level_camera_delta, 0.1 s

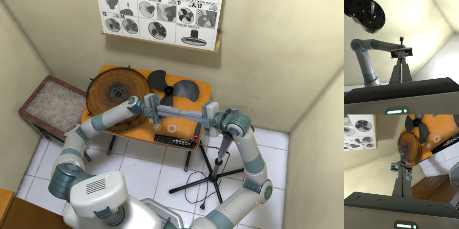R 12 1154 562, -76 50 42, 14 75 -64, 1. L -11 1167 571, 76 -50 -42, -14 -75 65, 5. Base. Camera 2259, -3 90 44, 100 3 0

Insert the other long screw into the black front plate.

R500500500500500500502 L500500500500500500497 B500500500
